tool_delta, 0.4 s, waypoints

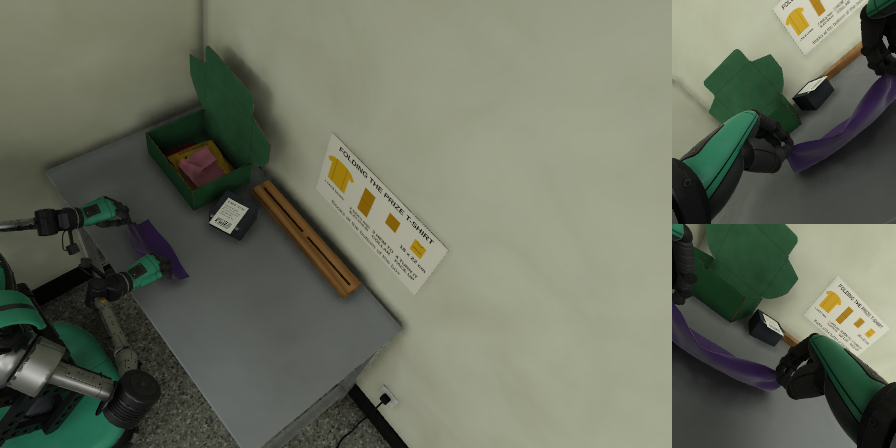R -231 1445 734, 36 87 35, 61 -50 61, 0, tips 16 46 122, 21 57 125, 5 55 124, -12 52 122, -28 53 109. L -364 1447 881, 41 86 30, -72 50 -48, 0, tips 17 -51 120, 24 -60 126, 4 -52 123, -12 -51 122, -27 -54 109. Base. Camera 1534, 16 82 54, 98 -19 0

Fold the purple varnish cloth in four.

R503464512495501500501t503523488i499482492m500494497l500500500 L504539511505500500500t502480488i496520491m501504498r500500500l500500500
